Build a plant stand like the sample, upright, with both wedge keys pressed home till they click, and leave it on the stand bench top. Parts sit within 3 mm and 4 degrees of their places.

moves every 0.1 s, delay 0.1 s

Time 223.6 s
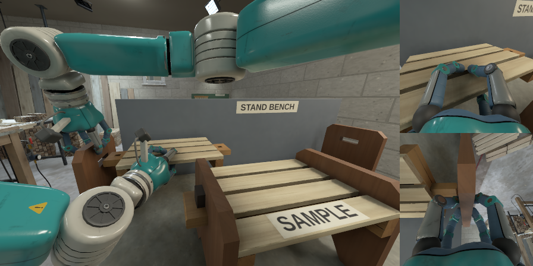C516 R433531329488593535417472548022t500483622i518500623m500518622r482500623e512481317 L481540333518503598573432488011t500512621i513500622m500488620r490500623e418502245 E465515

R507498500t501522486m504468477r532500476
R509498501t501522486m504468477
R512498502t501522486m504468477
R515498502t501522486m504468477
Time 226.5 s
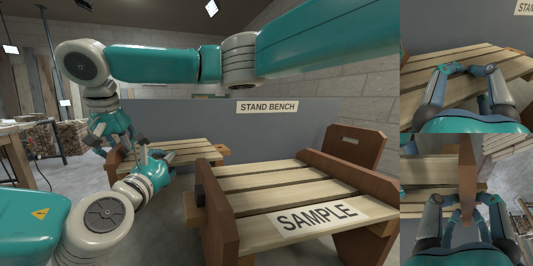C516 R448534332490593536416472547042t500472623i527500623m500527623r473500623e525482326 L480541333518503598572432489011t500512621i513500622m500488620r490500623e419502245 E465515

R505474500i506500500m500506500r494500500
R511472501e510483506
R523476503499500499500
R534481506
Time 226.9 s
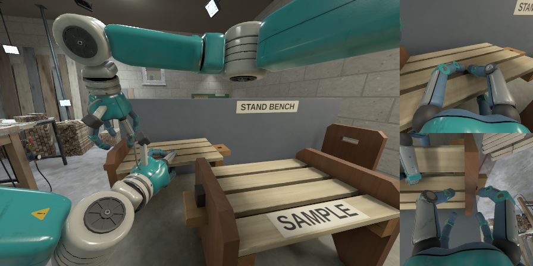C516 R451523333489593536416472547058t500464623i536500623m500536623r464500623e529476329 L481541332518503598572432488011t500512621i513500622m500488620r490500623e419502245 E465515

R543487508499501500500
R549491509499501500500
R552495510498500499500
R554497511498500499500
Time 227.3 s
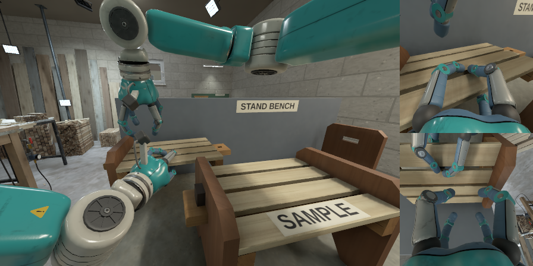C516 R470518337490593534416473548058t500464623i536500623m500536623r464500623e549474335 L480541332518503598572432488011t500512621i513500622m500488620r490500623e419502245 E465515

R554498512
R555498511499501499500e556494501
R555498511498500499500e555491496
R554498511
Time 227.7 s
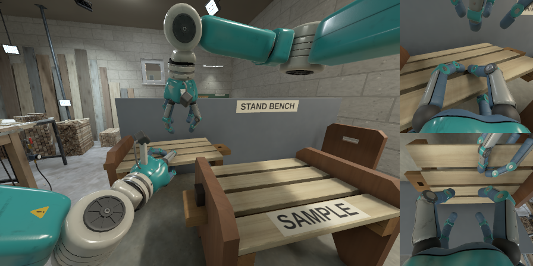C516 R494518343491594533416475549058t500464623i536500623m500536623r464500623e574473336 L480541332518503598572432489011t500512621i513500622m500488620r490500623e419502245 E465515

R555499511499501499500
R555498512499501499500
R554498512498500500500
R554498511498500500500
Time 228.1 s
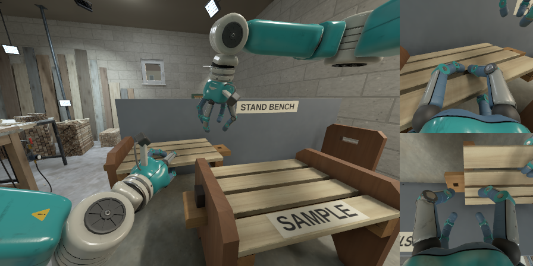C516 R518519348492595531416477549058t500464623i536500623m500536623r464500623e598468328 L480542332518503598572432488011t500512621i513500622m500488620r490500623e419502245 E465515

R555499511
R555498511499501499500
R555498511
R554498512499500499500
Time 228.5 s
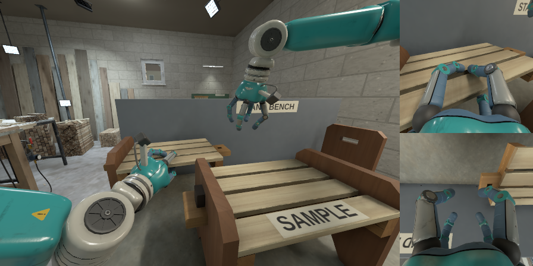C516 R542519354492595529416478550058t500464623i536500623m500536623r464500623e616460313 L480542332518503598572432488011t500512621i513500622m500488620r490500623e419502245 E465515

R555498512498500499500
R555498512
R555499511499501500500
R554499511499500500500
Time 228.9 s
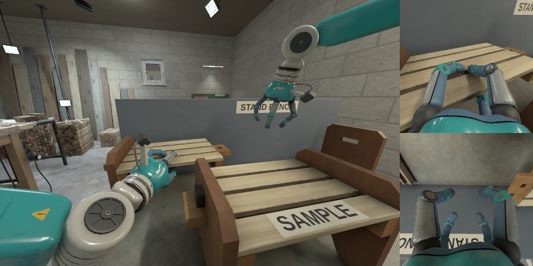C516 R565519360493596527416479551058t500464623i536500623m500536623r464500623e625450299 L480542332518503598572432488011t500512621i513500622m500488620r490500623e419502245 E465515

R555498511499500499500
R555498511499500499500
R554498511498500499500e505497488
R554499512
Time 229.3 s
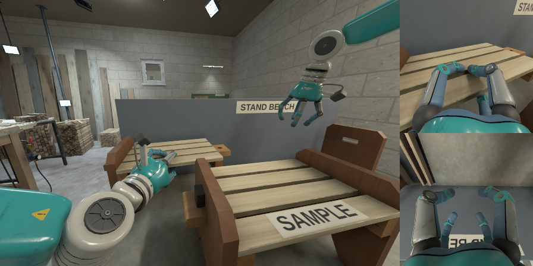C516 R589519365494596526416481552058t500464623i536500623m500536623r464500623e627446291 L480542332518503598572432488011t500512621i513500622m500488620r490500623e419502245 E465515

R555499512499500500500
R555499511499501499500
R554498511499501499500
R554498511499500499500
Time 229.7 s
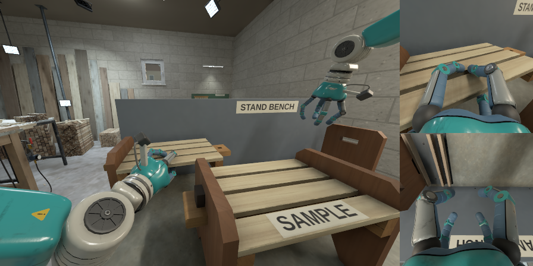C516 R613519371495597524417482553058t500464623i536500623m500536623r464500623e628446290 L480541332518503598572432488011t500512621i513500622m500488620r490500623e419502245 E465515

R554499511
R554499511499500499500
R552499511
R550499511499500500500
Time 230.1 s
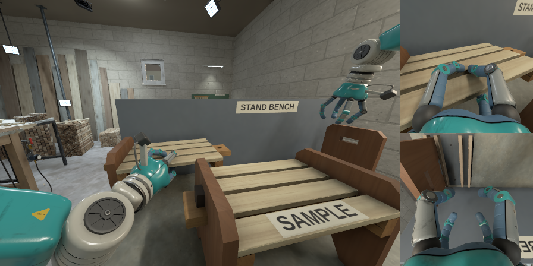C516 R637519376495597522417484553058t500464623i536500623m500536623r464500623e627451296 L480541332518503598572432488011t500512621i513500622m500488620r490500623e419502245 E465515

R546501509499500499500
R539503507499501499500
R530503505
R522502504500500499500
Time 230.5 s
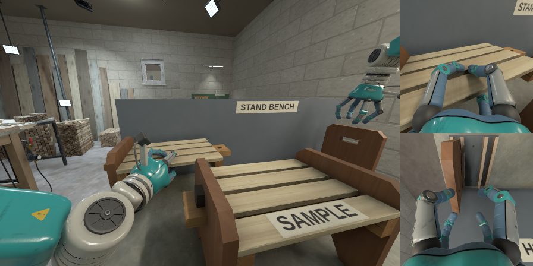C516 R655520380495598520417485554058t500464623i536500623m500536623r464500623e623461307 L480541332518503598572432489011t500512621i513500622m500488620r490500623e419502245 E465515

R513501502
R506499500
R503498499
hold
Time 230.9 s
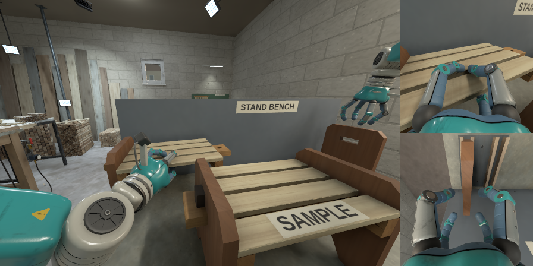C516 R659521381496598520417485553058t500464623i536500623m500536623r464500623e621466310 L480541332518503598572432489011t500512621i513500622m500488620r490500623e419502245 E465515

hold
hold
R499503500t500505500i495500500m500495500r505500500
R498509502
